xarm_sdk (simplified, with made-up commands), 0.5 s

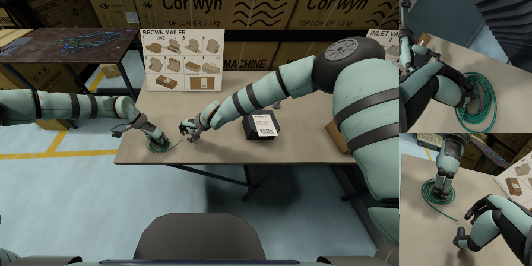R 455 57 917, -19 21 -96, 74 67 -1, 11, tips 14 23 91, 15 56 91, 5 37 62. L 442 173 893, 0 0 -100, 21 98 0, 5, tips 13 -32 103, 18 -48 104, 3 -50 105. Base. Head 0 49. Camera 111 1 1413, 60 0 -80, 0 -100 0
right.set_servo_cartesian([455.3, 57.4, 916.7, -179.6, -16.4, 131.9])
right.set_gripper_position(112)
right.move_thumb(14.0, 23.0, 90.9)
right.move_index(14.5, 55.5, 91.2)
right.move_middle(5.1, 36.8, 62.0)
left.set_servo_cartesian([441.5, 173.2, 892.7, -179.9, 0.1, 167.9])
left.set_gripper_position(49)
left.move_thumb(13.1, -32.1, 103.0)
left.move_index(17.6, -48.2, 104.0)
left.move_middle(3.4, -50.4, 104.5)
base.move(0.0, 0.0, 0.0)
head.move(0.0, 48.8)

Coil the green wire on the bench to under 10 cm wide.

right.set_servo_cartesian([458.4, 75.4, 906.5, -179.7, -17.5, 132.0])
right.set_gripper_position(116)
right.move_thumb(14.1, 22.7, 91.0)
right.move_index(13.7, 55.7, 91.2)
right.move_middle(5.0, 36.9, 62.0)
left.set_servo_cartesian([445.2, 175.4, 891.0, -179.7, 0.0, 159.5])
left.set_gripper_position(524)
left.move_thumb(12.7, -7.0, 103.9)
left.move_index(17.0, -70.3, 105.0)
left.move_middle(3.4, -70.3, 105.4)
base.move(-0.1, 0.1, 0.0)
